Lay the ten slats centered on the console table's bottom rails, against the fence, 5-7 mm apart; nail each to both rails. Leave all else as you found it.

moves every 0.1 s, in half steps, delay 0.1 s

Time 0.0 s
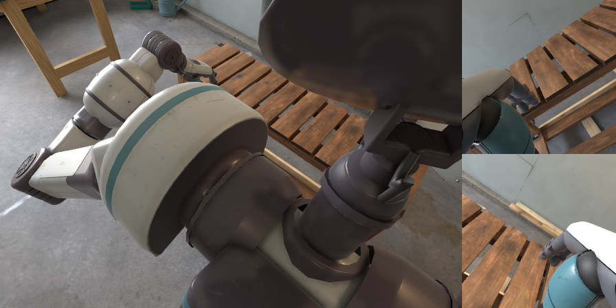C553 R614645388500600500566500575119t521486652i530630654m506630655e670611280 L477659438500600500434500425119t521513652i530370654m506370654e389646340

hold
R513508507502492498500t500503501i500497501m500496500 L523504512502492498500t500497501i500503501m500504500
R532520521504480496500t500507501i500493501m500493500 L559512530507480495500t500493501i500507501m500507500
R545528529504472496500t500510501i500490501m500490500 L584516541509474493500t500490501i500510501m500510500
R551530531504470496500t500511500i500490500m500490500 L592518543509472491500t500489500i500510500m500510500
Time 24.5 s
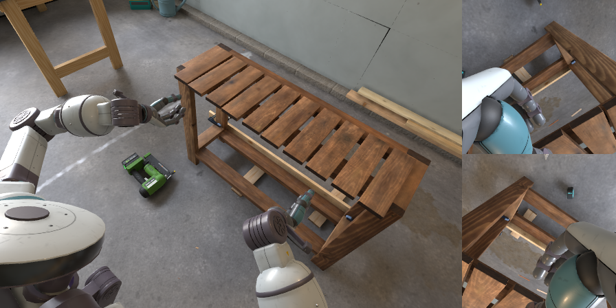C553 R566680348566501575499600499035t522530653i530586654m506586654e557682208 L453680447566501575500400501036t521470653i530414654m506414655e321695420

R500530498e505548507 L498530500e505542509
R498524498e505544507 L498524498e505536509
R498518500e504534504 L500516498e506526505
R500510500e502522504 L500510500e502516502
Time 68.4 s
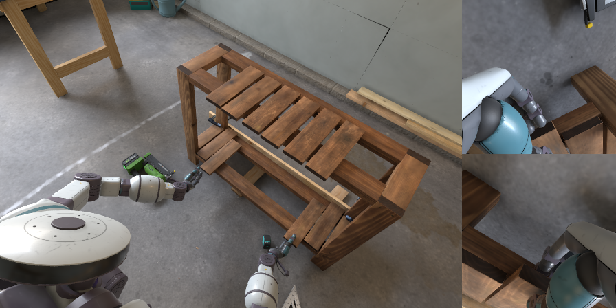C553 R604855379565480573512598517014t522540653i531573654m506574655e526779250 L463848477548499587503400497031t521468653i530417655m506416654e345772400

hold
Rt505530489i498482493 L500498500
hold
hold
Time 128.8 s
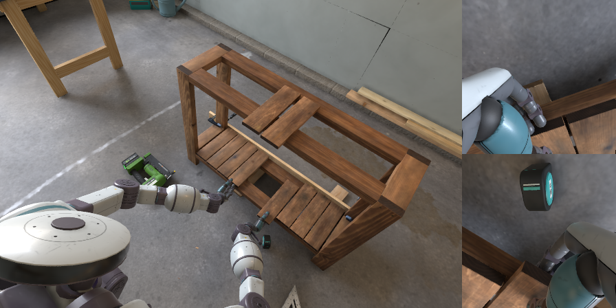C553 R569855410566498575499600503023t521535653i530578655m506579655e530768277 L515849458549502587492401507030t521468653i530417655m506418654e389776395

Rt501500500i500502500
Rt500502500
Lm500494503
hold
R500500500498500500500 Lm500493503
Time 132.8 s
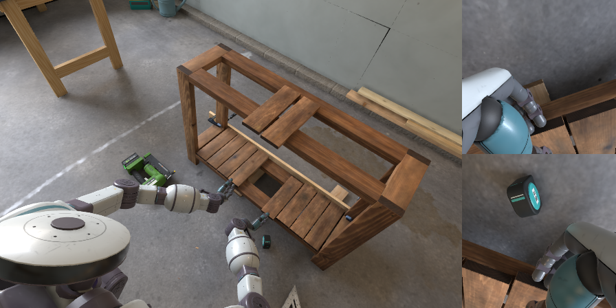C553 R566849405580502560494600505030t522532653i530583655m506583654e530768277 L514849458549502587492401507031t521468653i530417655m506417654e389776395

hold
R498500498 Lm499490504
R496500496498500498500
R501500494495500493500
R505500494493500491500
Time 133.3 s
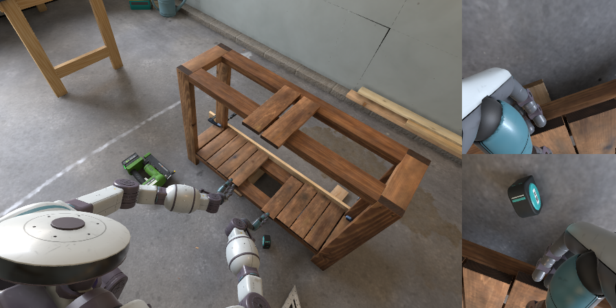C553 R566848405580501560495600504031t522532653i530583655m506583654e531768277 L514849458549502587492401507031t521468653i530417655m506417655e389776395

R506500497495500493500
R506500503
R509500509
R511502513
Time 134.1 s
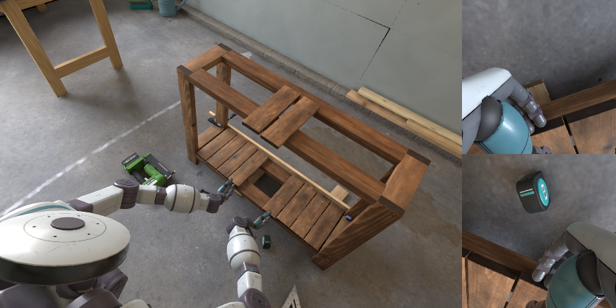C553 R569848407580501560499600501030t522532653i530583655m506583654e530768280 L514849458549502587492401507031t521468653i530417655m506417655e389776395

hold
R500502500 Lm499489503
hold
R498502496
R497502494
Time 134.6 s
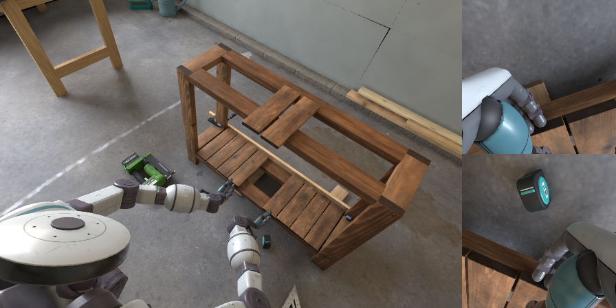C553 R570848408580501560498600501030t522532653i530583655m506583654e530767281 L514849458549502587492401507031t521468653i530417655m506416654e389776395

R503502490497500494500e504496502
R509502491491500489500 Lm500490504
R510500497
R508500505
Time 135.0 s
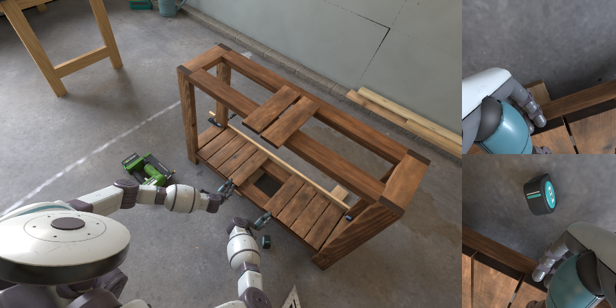C553 R571848406580499560503600497030t522532653i530583655m506583654e530767281 L514849458549502587492401507031t521468653i530417655m506416654e389776395

R509500509
R509502513
R509500511
R507500507
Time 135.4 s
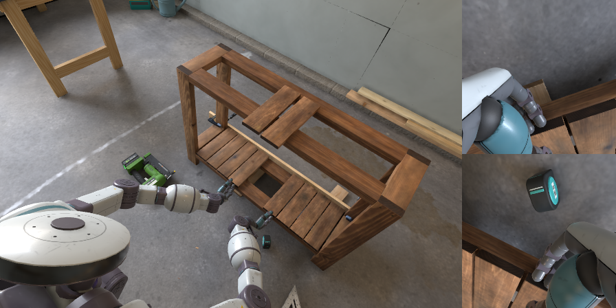C553 R572848407580499560503600497030t522532653i530583655m506583654e530767283 L514849458549502587492401507031t521468653i530417655m506416655e389776395

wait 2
Rm500501502
R506500503m500502502
hold
R506498503
Lm499491503
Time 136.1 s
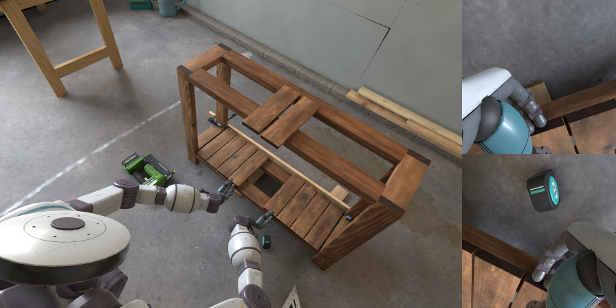C553 R573849408580500560503600496030t522532653i530583655m506582654e530766283 L514849458549502587492401507031t521468653i530417655m506416655e389776395

R506498503m499504502
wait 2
R500498498 L500500500
R497498494m500504503 L496500496
Rm500504502
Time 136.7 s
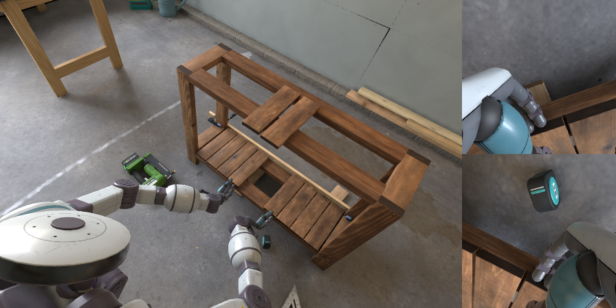C553 R573848407580500560503600497031t522532653i530583655m505584655e530766282 L514849458549502587492401507033t521468653i530417655m505412656e388776395

R498502498m500501500 L500500500500500500500m500498501
Rm500498499 Lm500501500
Rm500497498 Lm500502499
R498500498 L496494498t500502500i500498500m500501499
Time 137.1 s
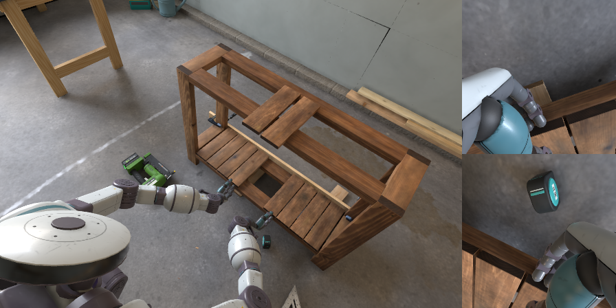C553 R572848407580499560503600497032t522532653i530583655m505585656e530767282 L514849457549502587492401507034t521468653i530417655m505409657e388776395

R493500491 L480466476i500497500m501502498
R486500482 L464436454t500502500m501502498
R486500475 L465410450m500502499e436478532
R495504471 L476394455502502500500
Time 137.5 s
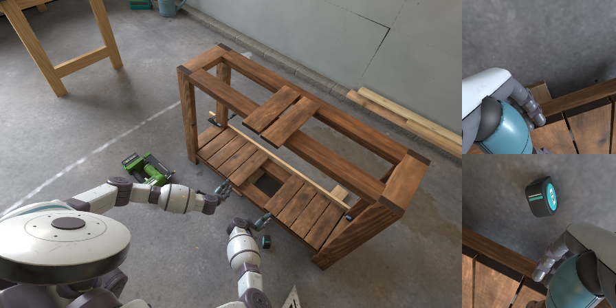C553 R570848404580499560503600497030t522532653i530583655m505583654e531767280 L509840451549502587492401507036t521470653i530414655m506413655e381775398

R511510469 L491382465504504500500m500501500
R521512468502500500500 L503376470504506502500
R530512465502500502500 L507370475504506502500
R531514467 L509370473504506502500
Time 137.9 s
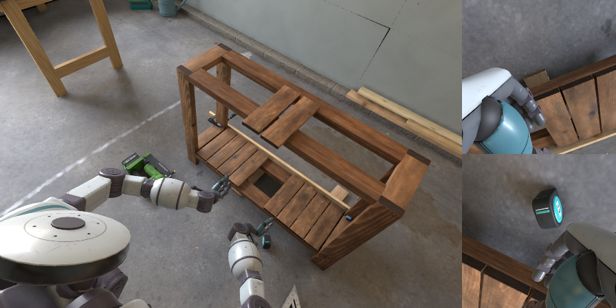C553 R573850397580499560503600498030t522532653i530583655m505583654e532767274 L508814443552502585493400506036t521470653i530414655m506413655e373768405

R531514469502500502500 L509370475504506500500
R531514469 L509370473504506500500e509456533
R533512471502500502500 L509370473504506502500
R533512475 L509370473504506502500
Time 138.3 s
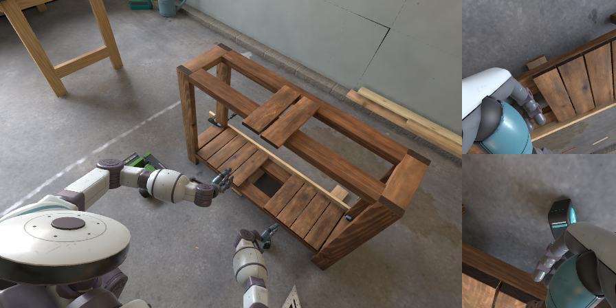C553 R580853391580500560501600499030t522532653i530583655m505583654e534767268 L509786437556501583495400504036t521470653i530414655m506413655e372760412

R528510485 L509370475504506502500
R516506498 L509370475504506502500
R512502503e503492508 L509370473502506502500
R510500505 L509370473502506500500
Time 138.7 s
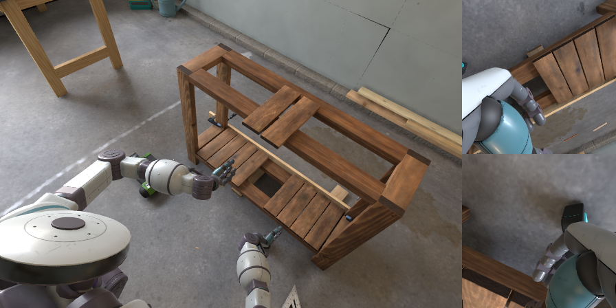C553 R585855388580500560501600499030t522532653i530583655m505583654e535767266 L511759431561500580498400502036t521470653i530414655m506413655e376750418

R509500507 L509370473504506500500
R507500509 L511370475504504502500
R509500509 L512370481504504502500
R509500509 L513372487502504500500
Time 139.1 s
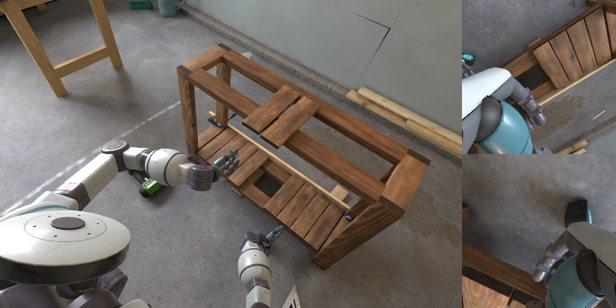C553 R587855390580500560501600499030t522532653i530583655m505583654e535766268 L513731425564500577499400501036t521470653i530414655m506413655e384739422

R509500507 L516382500502504500500
R507500509 L521390512
R507500509 L524394521
R505500509 L522404522
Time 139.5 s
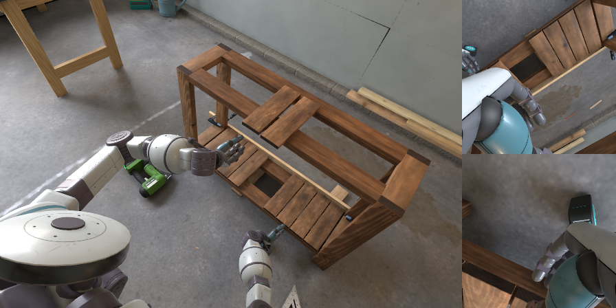C553 R589855391580500560501600499030t522532653i530583655m505583654e535766270 L516709425566499575499400500036t521470653i530414655m506413655e394727425

R504500504 L515440516
L506480505
L500500502
hold
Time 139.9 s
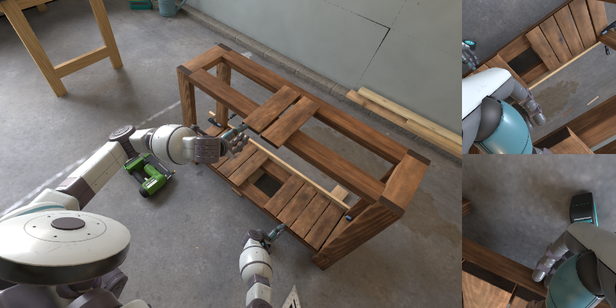C553 R589855392580500560501600499030t522532653i530583655m505583654e535766271 L519695428566500575500400500036t521470653i530414655m506413655e399719426

Rm501501501
hold
L513500513t500496500i500503500m500504500
Rm500502501 L536500538500498500500t500495500i500505500m500505500
L555500554t500495500i500505500m500505500
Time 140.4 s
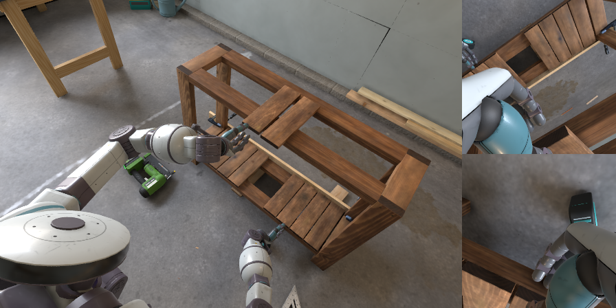C553 R589855392580500560501600499030t522532653i530583655m506583654e535765271 L521695430565499576499400499032t521468653i530415655m506416655e399719426

L561502556500498500500t500495500i500505500m500506500
Rm499502501 L546502543500498500500t500496500i500505500m500505500
L522502520t500496500i500505500m500506500
Lt500496500i500505500m500500499
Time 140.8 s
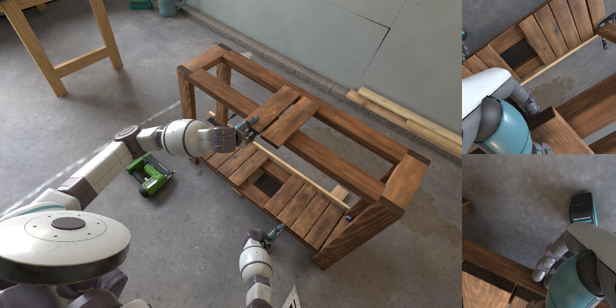C553 R589855392580500560501600499030t522532653i530583655m506582654e535765271 L532696441564500577500400500020t521462653i530422655m506422655e405716425

Rm500503502 Lt500495500i500501500
Lt500499500i500501500m500502500
Lt501490497i499509497m500506499
L496492498507500495500t502480493i499517494m500510497
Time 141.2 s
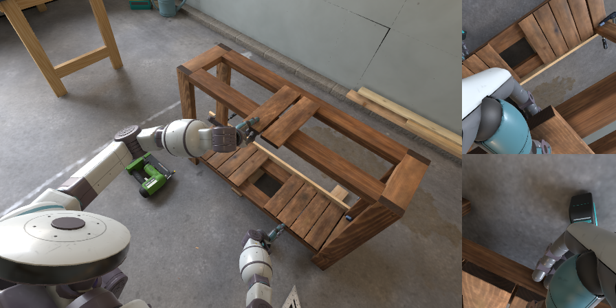C553 R589855392580500560501600499030t522532653i530583655m506582655e535765271 L532696441564499577499400500017t521460654i530423655m506422655e405716425

L493476491518500486500t503471488i499521492m500511495
Rm499504501 L485470484524500478500
L482472478528500477500t503471488m501510496
L471484469531500475500t503469488m501509498
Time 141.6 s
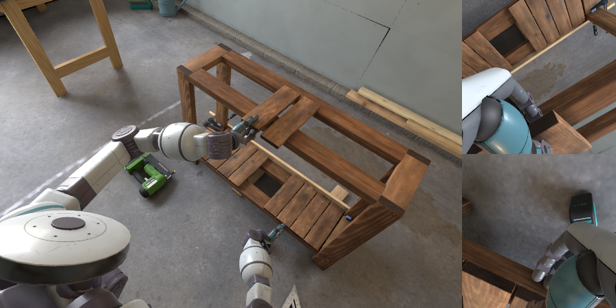C553 R589855392580500560501600499030t522532653i530583655m506583654e535765271 L529690438563482576488402487014t521460653i529426654m505426653e402718425

Rm500504501 L460500454529500475500
L449518443529500475500
L442532434528500477500
L439546431526500479500
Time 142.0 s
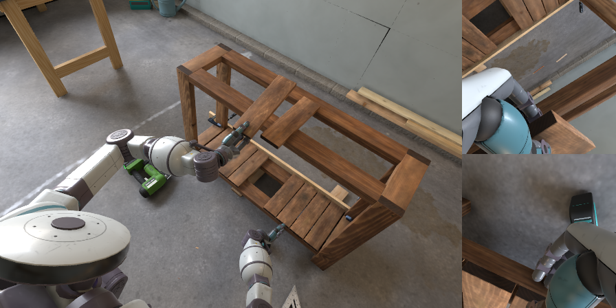C553 R589855392580500560501600499030t522532653i530583655m506583654e535765271 L520691428558457569472410467013t521460653i529426654m506426654e394725426

Rm500504502 L441554432522500480500e455554489
L446564438520500482500e455554487
L451572443520500482500e457556484
L455580449518500484500e458560480
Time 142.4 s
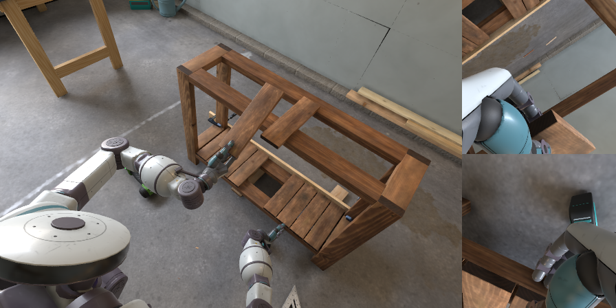C553 R589855392580500560501600499031t522532653i530583655m506583654e535765271 L509700414552441562462419455013t521460653i529426654m506426654e384736424

L456586453518500486500e458558478
L458588454515502487500e458554476
L460586454515502487500e462552474
L462586456513500489500e469550473
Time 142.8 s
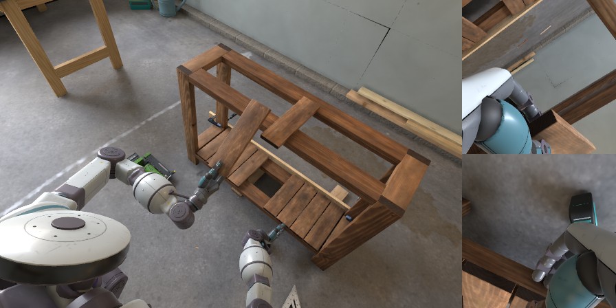C553 R589855392580500560501600499030t522532653i530583655m506583654e535765271 L498720402546429553453430446013t521460653i529426654m506426654e375748419

L462588458509500491500e471546473
L464590460e473544471
L468592463e475542471
L475594471500500502500e479538472
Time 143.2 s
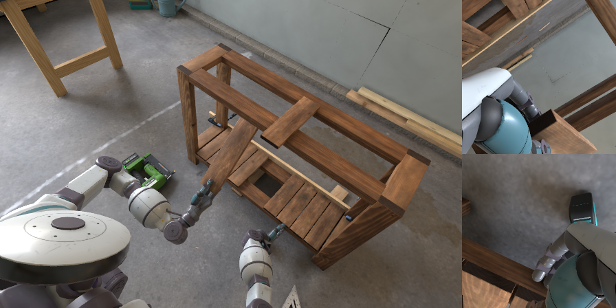C553 R589855392580500560501600499031t522532653i530583655m506583654e535765271 L489740393543424549450435443013t521460653i529426654m506426654e368758413

L484598482493500505500e483534474
L496600496489500511500e488528479
L509596509484500515500e494520483
L516596518480500518500e497514488
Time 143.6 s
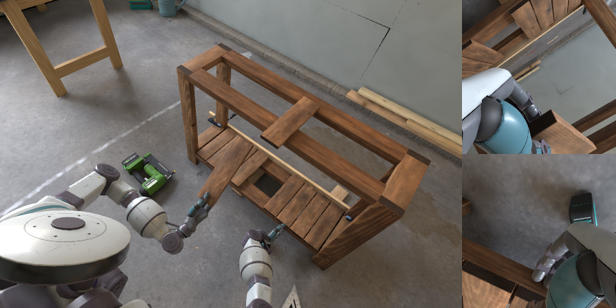C553 R589855392580500560501600499030t522532653i530583655m506583654e535765271 L487759390546428553453430446013t521460653i529426654m506426654e364766407

L518594522478500520500i500517494m500509496e499512490
L521592526478500518500e501510492
L527590531482500516500e507508493
L532586537486500515500e513506495
